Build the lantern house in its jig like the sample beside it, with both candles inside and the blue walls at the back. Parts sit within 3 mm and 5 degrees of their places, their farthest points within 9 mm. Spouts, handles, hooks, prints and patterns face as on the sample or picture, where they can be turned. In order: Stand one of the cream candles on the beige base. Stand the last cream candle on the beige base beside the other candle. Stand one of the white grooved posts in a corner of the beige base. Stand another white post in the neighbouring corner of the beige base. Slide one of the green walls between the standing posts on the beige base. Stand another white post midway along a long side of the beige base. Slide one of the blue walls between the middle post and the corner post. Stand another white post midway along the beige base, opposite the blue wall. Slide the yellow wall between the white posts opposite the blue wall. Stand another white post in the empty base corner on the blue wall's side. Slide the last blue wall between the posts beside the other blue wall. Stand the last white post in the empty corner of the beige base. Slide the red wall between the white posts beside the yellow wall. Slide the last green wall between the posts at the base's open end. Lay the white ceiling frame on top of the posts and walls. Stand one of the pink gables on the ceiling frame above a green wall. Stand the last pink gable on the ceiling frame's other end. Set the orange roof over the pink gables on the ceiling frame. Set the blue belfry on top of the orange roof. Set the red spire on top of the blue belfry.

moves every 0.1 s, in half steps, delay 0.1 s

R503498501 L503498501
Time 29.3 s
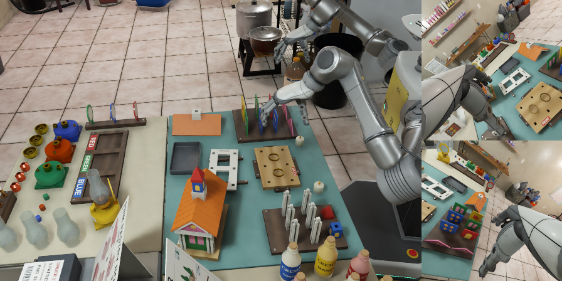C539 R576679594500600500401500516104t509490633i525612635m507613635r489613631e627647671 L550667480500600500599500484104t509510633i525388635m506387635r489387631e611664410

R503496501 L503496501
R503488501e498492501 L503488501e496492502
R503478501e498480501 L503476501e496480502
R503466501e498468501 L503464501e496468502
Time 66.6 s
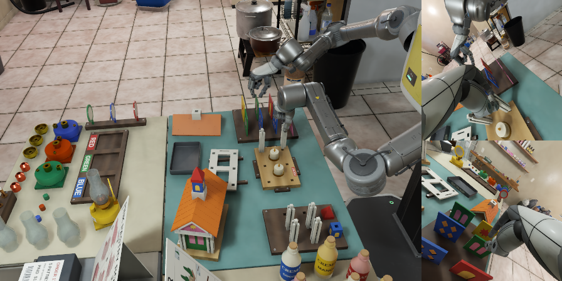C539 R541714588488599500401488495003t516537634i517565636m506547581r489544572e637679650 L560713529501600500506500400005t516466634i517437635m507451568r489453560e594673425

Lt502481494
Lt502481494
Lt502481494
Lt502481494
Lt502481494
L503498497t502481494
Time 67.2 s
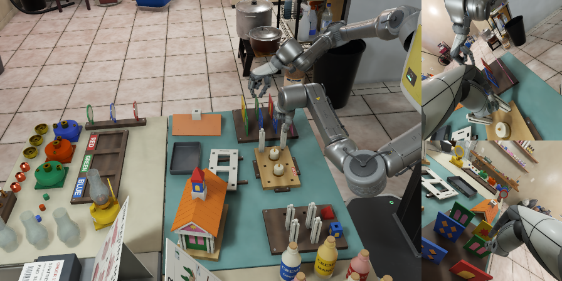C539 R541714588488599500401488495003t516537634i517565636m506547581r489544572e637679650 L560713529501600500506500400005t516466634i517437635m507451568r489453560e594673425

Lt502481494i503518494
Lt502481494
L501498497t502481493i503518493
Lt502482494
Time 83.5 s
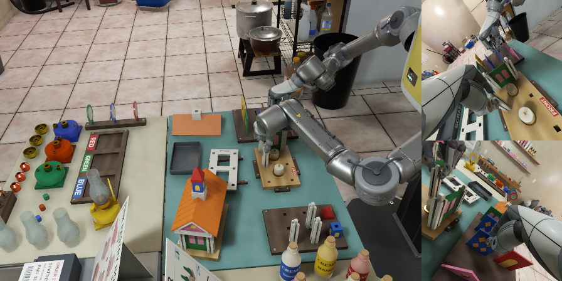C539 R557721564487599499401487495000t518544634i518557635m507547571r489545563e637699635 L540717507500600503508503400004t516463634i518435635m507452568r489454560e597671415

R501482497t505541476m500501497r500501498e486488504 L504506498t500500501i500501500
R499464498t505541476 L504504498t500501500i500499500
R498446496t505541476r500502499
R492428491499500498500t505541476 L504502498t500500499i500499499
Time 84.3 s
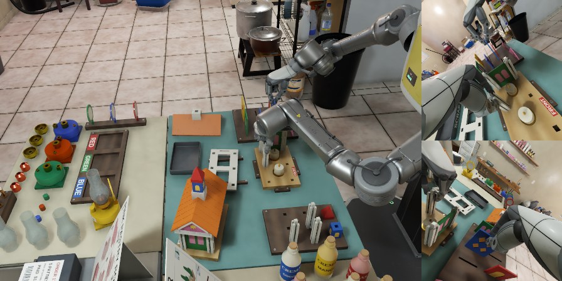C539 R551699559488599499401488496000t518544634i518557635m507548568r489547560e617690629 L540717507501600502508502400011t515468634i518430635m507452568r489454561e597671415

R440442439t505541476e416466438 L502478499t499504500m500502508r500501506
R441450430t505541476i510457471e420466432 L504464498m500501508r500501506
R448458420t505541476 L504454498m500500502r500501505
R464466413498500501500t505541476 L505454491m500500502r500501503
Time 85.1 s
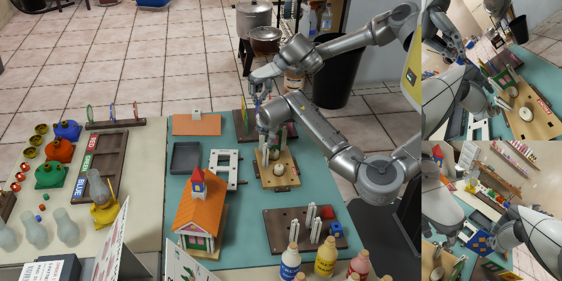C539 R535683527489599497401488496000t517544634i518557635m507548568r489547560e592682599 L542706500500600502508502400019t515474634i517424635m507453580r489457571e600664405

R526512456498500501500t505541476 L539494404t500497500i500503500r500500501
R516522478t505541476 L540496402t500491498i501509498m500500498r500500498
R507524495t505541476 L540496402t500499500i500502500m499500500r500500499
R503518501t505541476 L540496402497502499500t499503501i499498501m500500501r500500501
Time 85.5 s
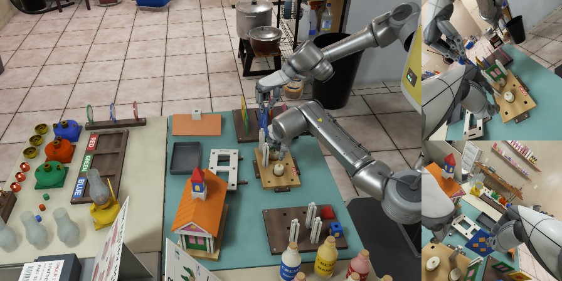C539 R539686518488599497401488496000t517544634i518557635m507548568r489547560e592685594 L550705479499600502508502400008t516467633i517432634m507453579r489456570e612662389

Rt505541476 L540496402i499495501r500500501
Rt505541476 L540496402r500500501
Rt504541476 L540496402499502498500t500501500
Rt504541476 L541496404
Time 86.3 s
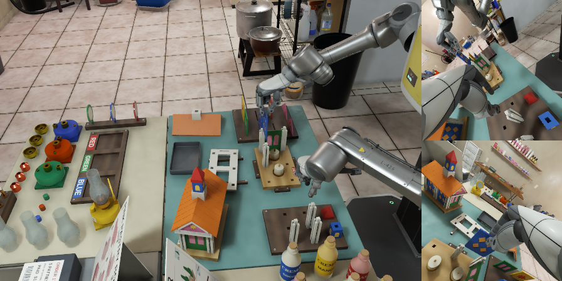C539 R539688518488599497401488496000t517544634i518557635m507548568r489547560e592685595 L566705438499600501506501400016t515472634i516427635m507453580r489457572e639651367

Rt504540476 L508520483
Rt504540476 L505516496
Rt504541476
Rt504540476
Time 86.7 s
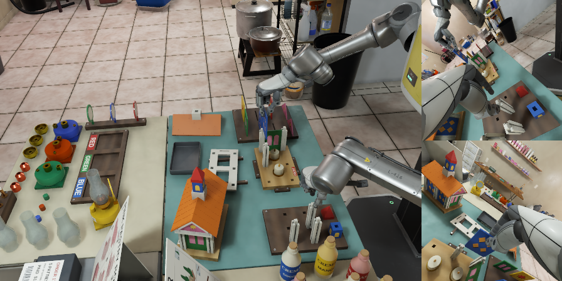C539 R539688518488599497401488496000t518544633i518557635m507548568r489547560e592685595 L567708435500600500506500400016t515472634i516427635m507453580r489457572e641651367

Rt504540476
Rt504540476
Rt504540477
Rt504540477
R502500504t504540477 L500498504
Rt504540477
Rt504540477 L502498504
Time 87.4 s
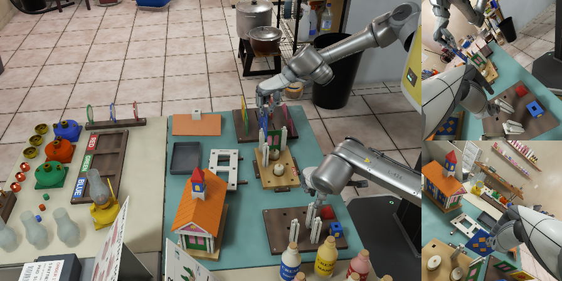C539 R539688518488599497401488496000t518544634i518557635m507548568r489547560e592685595 L567708436500600500506500400016t515472634i516427635m507453580r489457572e640652367

R502498504t504540477
Rt504540477
Rt504540477 L503500503
R504500505499502503500t504540477 L502506504
R505506507498502505500t504540477 L502516504t501497500i500501500
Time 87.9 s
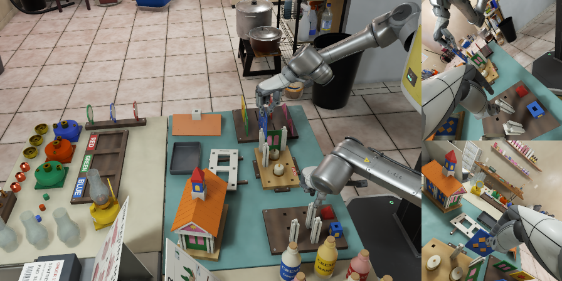C539 R539688519488599497401488496000t518544634i518557635m507548568r489547560e593685596 L567708436500600500506500400016t515472634i516427635m507453580r489457572e640652367

R504514505t504540477 L501528502t501494500i500504500
R502520504498500501500t503540477 L501534502t501494500i500504500
R501520508494500501500t503540477 L501532502t501495500i500505500
R501514513489500500500t503540477 L503524501t501495500i501505500
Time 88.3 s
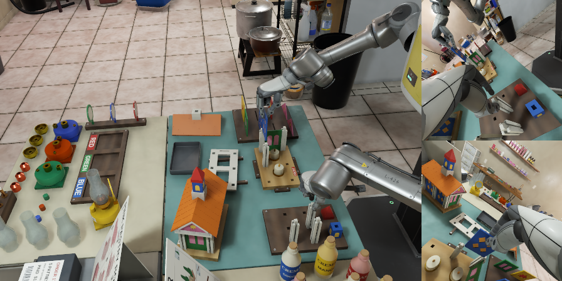C539 R540692519486599494401486497000t518544634i518557635m507548568r489547560e595688598 L567715436500600500506500400008t516466634i516431635m507453580r489457572e640656368

R503506507491500500500t503540477 Lt501495500i501505500
R504504498t503540477 L503502503t500497499i500503499
R501506493503500501500t503540477 Lt501490497i501510497m500500498r500500498
R501512493507500501500t503540477 Lt502483494i503517494m500500496r500500497
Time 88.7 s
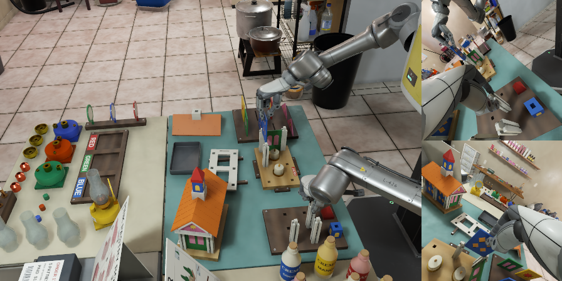C539 R540693519486599491401486498000t518544634i518557635m507548568r489547560e597690599 L567717436500600500506500400005t516464635i517433636m507453580r489457571e640656368

R503522492512500501500t503540477 Lt502480493i503519493r500500497
R503530492513500501500t503540476i510456470 Lt502480493i503519493m500500497r500500497
R502540495509500500500t503540476 Lt502481493m500500497r500500497
R502548499t503540477e513514505 Lt502481493m500500497r500500497
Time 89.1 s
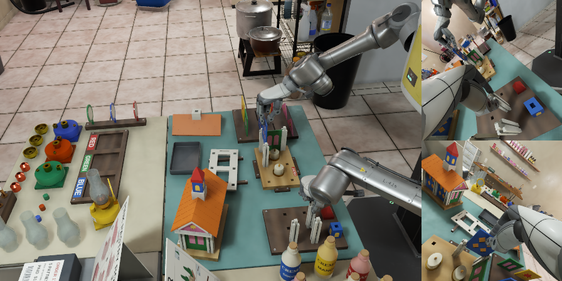C539 R540699518486599499401486497000t518544633i518557635m507548568r489547560e597691596 L567717436500600500506500400003t516463634i517434635m507452576r489457567e640656368

R503556503t503540477e518518512 Lt502481493m500500497r500500497
R502560504t503540476 Lt502481493m500500497r500499497
R501558502t503540476 Lt501481493m500500497r500499497
R503550501t503540477 Lt501481493m500500497r500499497
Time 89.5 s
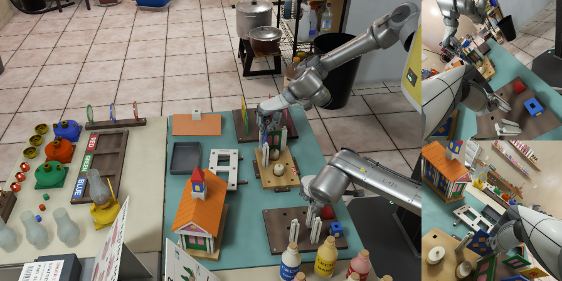C539 R540711518486599500401486496000t518544633i518557635m507548568r489547560e601695598 L567717436500600500506500400003t516463634i517434635m507452572r489456563e640657368

R503536501t503540477 Lt501481493m500500497r500499498
R501522502t503540477 Lt501481493m500500497
Rt503540477 Lt501481493m500499498r500498499
Rt503540477 Lt501481493
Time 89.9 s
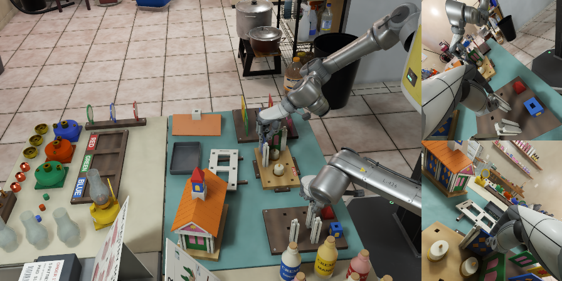C539 R540718518486599499401486496000t518544633i518557635m507548568r489547560e603697598 L567717436500600500506500400003t516463634i517434635m507452568r489455561e640657368

R503500501t503540477 Lt501481493
Rt503540477 L501498502t501481493
Rt501531484i507465480 L501496502t501481494
R501498502t500511496i502487495 L501488502t501481494
Rt500499500i500501500 L502476504t501481493
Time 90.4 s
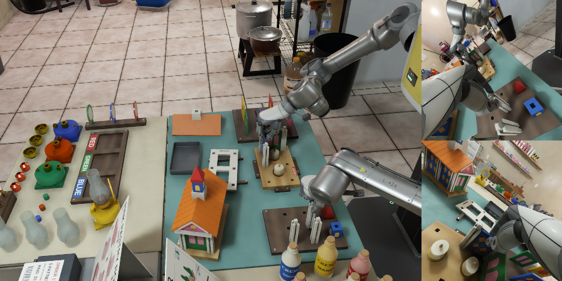C539 R540718518486599499401486496000t517543634i518557636m507548568r489547560e603698598 L567716436500600500506500400004t516463634i517434635m507451568r489453560e640656368

L500472511t501481493
R503498503i500501500 L500474524t501481493
R503496503t500500499 L498478551t501481493
R501492502t500498499i500502499 L495482579t501481493
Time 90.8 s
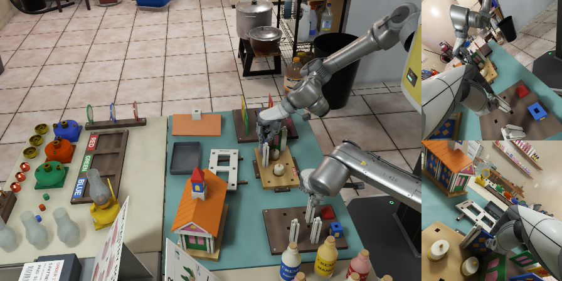C539 R540718518486599499401486496000t517541634i518559636m507548568r489547560e603698598 L566711441500600500506500400004t516463634i517434635m507451568r489453560e638655369

R501482502t499494500i499507499m500500502r500499503 L493486599502500499500t501481493
R502472504t498491500i498511499m500497505r500499506 L493488608t501481493
R502458505t499494501i499508500m500499507r500499506e483480501 L494490612t501481493
R499450513i500503501m500500504r500499506 L494490612500498500500t501481493
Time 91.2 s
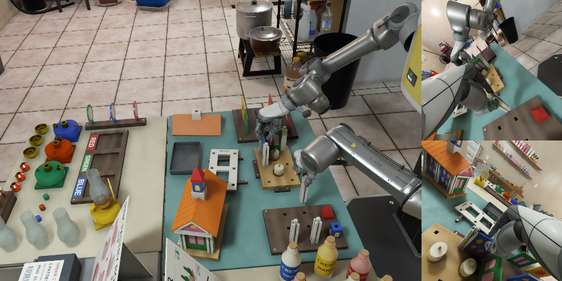C539 R540711518485599499401485496008t516533634i517569635m507547574r489546566e602695598 L564709466501600500506500400004t516463634i517434635m507451568r489453560e626661377

R494452536m500500502r500498504 L492492611t501481493i503520493
R490462561t500502500i499500500m500500506r500498504 L492494612503498501500t501481493
R485474585t501503500i500497500 L492494612t501481493
R481488602501500497500t500504499i500495499m500501504e523478582 L494494612t501481493
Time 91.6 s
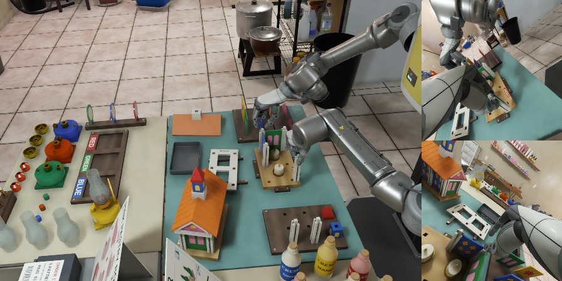C539 R537705532486599499401486496006t516535634i517568636m507547580r489543571e602691607 L562708489501600501507501400004t516463634i517434635m507451568r489453560e613667390

R479498607t501512497i502487496m500501498r500500498e531476587 L494496605t501481493
R477502608500498500500t500499500i500499500m499500500r500500501e540478585 L494500596t501481493
R479506607500498500500t500505499i501495499m500500499r500500499e543480579 L496508571503500501500t501481493
R479508607t499495502i499505502m500500502r500500501e545478574 L500514544t501481493
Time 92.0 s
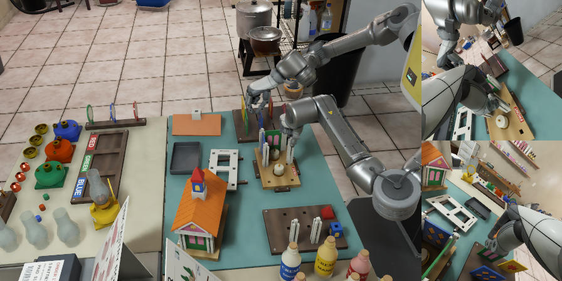C539 R533706552487599499401487495000t517539633i517562634m506547579r489543571e610687625 L561709506501600501507501400004t516463634i517434635m507451568r489453560e603671405

R480510605e545476568 L502518519t501481493
R480510605500500500500m500500501 L502518504t501481493
R480512603 L501512497t501481493
R480514598 L501504497t501481493
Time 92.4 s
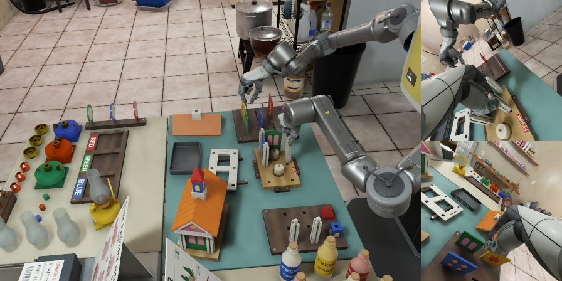C539 R528709577488599499401488495003t516537635i517564635m507547580r489543571e620681639 L561712509501600502507502400004t516463634i517434635m507451568r489453560e603673407

R485518581500500500500i500501500 Lt501481493
R491520559 Lt501481493
R494518531 Lt501481493
R500516509 Lt501481493
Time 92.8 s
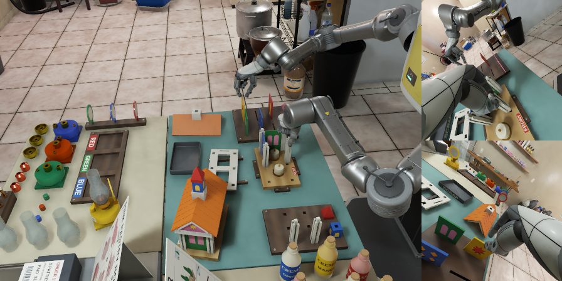C539 R525713588488599499401488495003t516536635i517565635m507547580r489543571e626679645 L561713509501600502507502400004t516463634i517434635m507451568r489453560e603673407

R502510499 Lt501481493
Lt501481493
Lt501481493
Lt501481493
Lt501481493
Lt501481493
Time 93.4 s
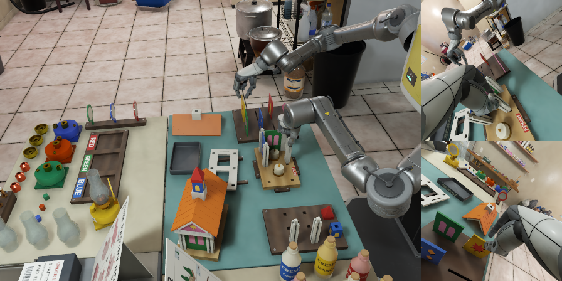C539 R525714588488599499401488495003t516536635i517565635m507547580r489543571e627680644 L561713509501600502507502400004t516463634i517434635m507451568r489453560e603673407

R503496497 L503498497t501481493
R502496495 Lt501481493
L503498497t501481493
Lt501481493
Lt501481493
Lt501481493
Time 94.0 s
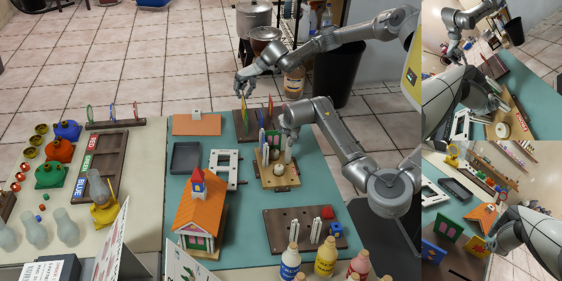C539 R525714588488599499401488495003t516536635i517565635m507547580r489543571e626680644 L561713508501600502507502400004t516463634i517434635m507451568r489453560e603673407

R502500499 Lt501481493
R502506499 L503500497502500499500t501481493
R504516498t501504500i500498500 L502502495t501482493
R503526497t501506500i500496500 L502502495502502499500t501482493
R501530497i500496500 L501502497502502499500t501481493
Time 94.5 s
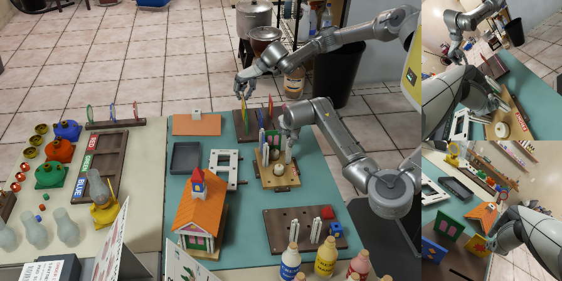C539 R525717588488599499401488495000t517539635i517563635m507547580r489543571e627682643 L561713508501600503506503400004t516463634i517435635m507451568r489453560e604673406

R502526499t501505500i501495500 L501504497t501481493
R502514499t501505500i501495500 L502508499t501481494
R502504499t500501500i500497500 L502510499t501481494
Rt501515494i502485494m500500498r500500499 L504514498t501481494
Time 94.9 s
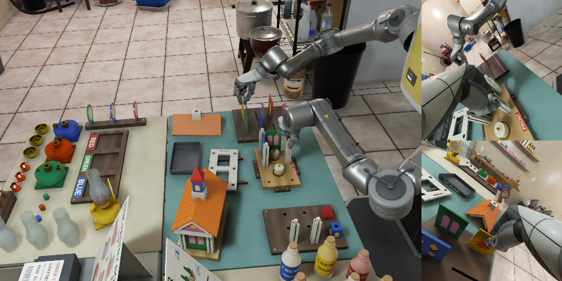C539 R525721588487599499401487495000t517543635i517560636m507547580r489543571e628684643 L561714508501600504506504400004t516463634i517435635m507451568r489453560e604674406

Rt504531484i506470483m500500496r500500497 L503520497t501481493
Rt506543474i509460473 L501526497t501482493
Rt506541475m500500497r500500497 L501530497t502481494
Rt505541475m500500497r500500497 L502532495499500498500t502482494
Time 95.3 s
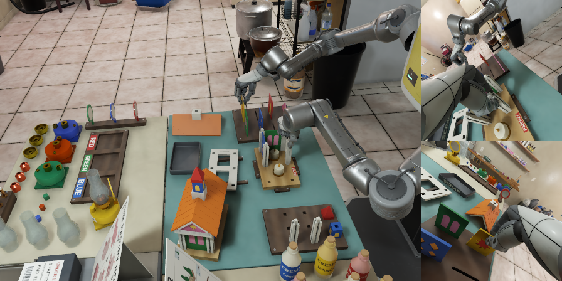C539 R526721588488599499401487495000t518546634i518559635m507547576r489543568e628684642 L561715508501600504506504400003t517461633i517433635m507451568r489453560e604675407

Rt505540475i509460473m500500497r500500497 Lt502483494
Rt505539476i509459473m500500497r500500497 Lt501483494
Rt505539476m500500497r500501497 Lt501484495
Rt505539477m500500497r500501497 Lt501485495i504522492
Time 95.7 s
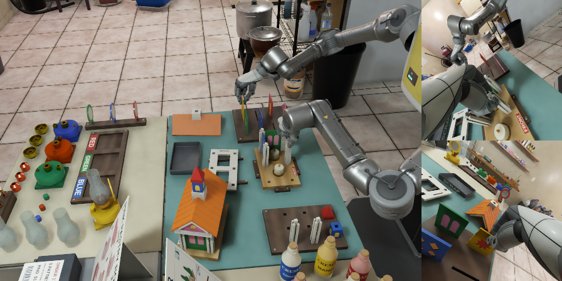C539 R526721588488599499401487495000t518546633i518559635m507547572r489544564e628684642 L561715509501600505506505400002t517459632i516432636m507451568r489453560e604675407

Rt505539477m500500497r500501497 Lt501485495
Rt505539477m500500497r500501498 Lt501485495
Rt505539477m500501497 Lt501485495
R499498498t505539477r500502499 Lt501485495
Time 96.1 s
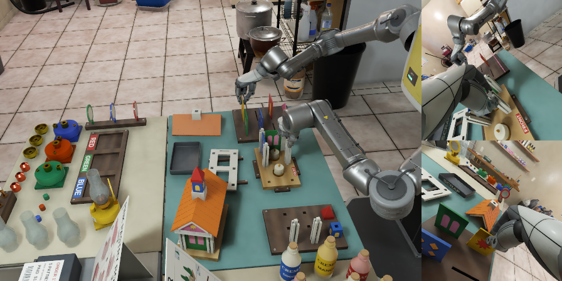C539 R526721588488599499401487495000t518546633i518559635m507548569r489545561e628684642 L561715509501600505506505400001t517459632i517431635m507451568r489453560e604675407

Rt505539477 Lt501485495
Rt505539477 Lt501485495
Rt505539477 Lt501486495
Rt505539477 L505526491t501486495
Rt505539477 L505518491t501486496
Rt505539477 L503510492t501486496
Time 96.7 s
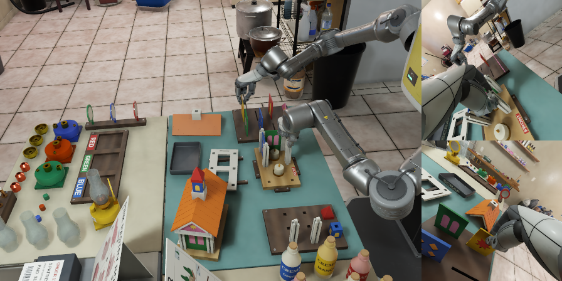C539 R525721588488599499401488495000t518546633i518559635m507549568r489547560e628684642 L561715508501600505506505400001t517459632i517431636m507451568r489453560e604675406

Rt505539477 L503500492t501485495
Rt505539477 L504494494t501485495
Rt505539477 L503494497t501484494
Rt505539477 Lt502483494i503521493
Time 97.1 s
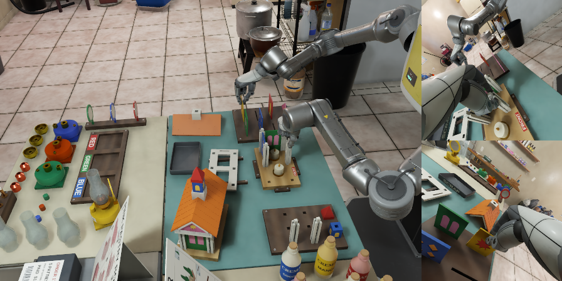C539 R525721588488599499401488495000t518546633i518559635m507549568r489547560e628684642 L561714508502600504506504400003t517461634i517433635m507451568r489453560e604674406

Rt505539477 Lt502482493i503520493
Rt504539477 Lt502482493
Rt504539477i509458472 Lt502482493
Rt504539477 Lt502482493
Rt504539477 L503500497503500501500t502482493
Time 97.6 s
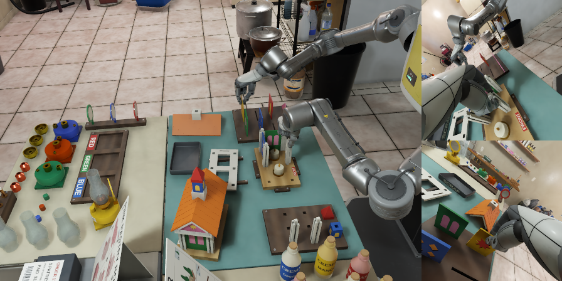C539 R525721588488599499401488495000t518546633i518559635m507549568r489547560e628684642 L561714508502600504506504400003t517461633i517433635m507451568r489453560e604674406

Rt504539477 L503502497504502500500t502482493
Rt504539477 L503502497t502482493
Rt504539477 L501504497502500499500t502482493
Rt504539477 L501508497t502482494
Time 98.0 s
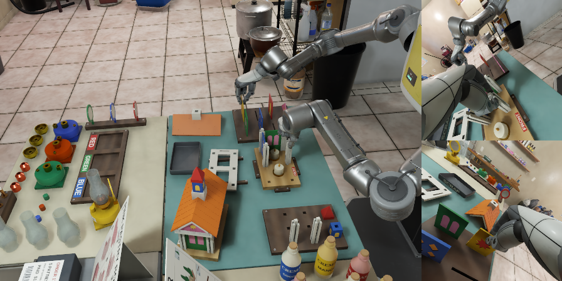C539 R525721588488599499401488495000t518546633i518559635m507549568r489547560e628684642 L561715507502600506505506400003t517461633i517433635m507451568r489453560e605675405

Rt504539477 L502508499t502482493
Rt504538477 L504508498t502482494
Rt504538477 L504510498t502482494
Rt504538477 L502512499t502482494
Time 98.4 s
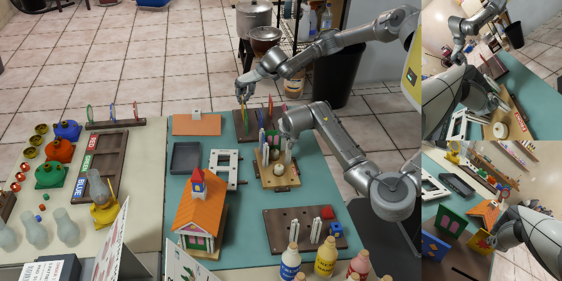C539 R525721588488599499401488495000t518546633i518559635m507549568r489547560e628684642 L561716507502600506505506400003t517461633i517433635m507451568r489453560e605676405

Rt504538477 Lt502482493
Rt504538477 Lt502482493
Rt504538477 Lt502482493
Rt504538477 Lt502482494
Rt504538477 Lt502486495i502516495
Rt504538477 L503502497t501494498i501506498
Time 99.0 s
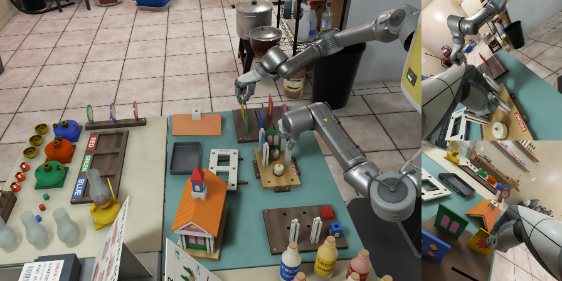C539 R525721588488599499401488495000t518546633i518559635m507549568r489547560e628684642 L561716507502600506505506400003t517461633i517433635m507451568r489453560e605676406

Rt504538477 L503500497t500501500i500499500
Rt504538478 L504498498
Rt504538478 Lt500501500
Rt504538477 L503500501i500499500
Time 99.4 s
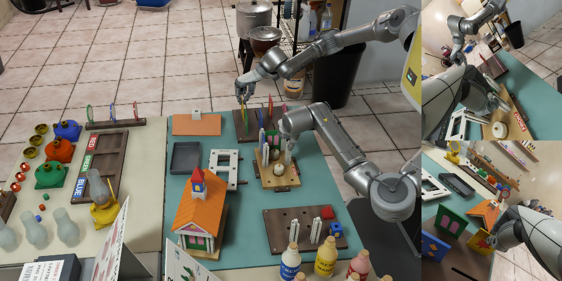C539 R525721588488599499401488495000t518546633i518559635m507549568r489547560e628684642 L561716507502600506505506400006t516463634i517431636m507451568r489453560e605676405

Rt504538477 L502498504t500502500i500498500
Rt504538477 L502490504496500502500t499504500i500496500
Rt504538477 L503480503495500502500t499503501i500502500m499502512r500503511
Rt504538477 L504476505493500503500t499503501i500505500
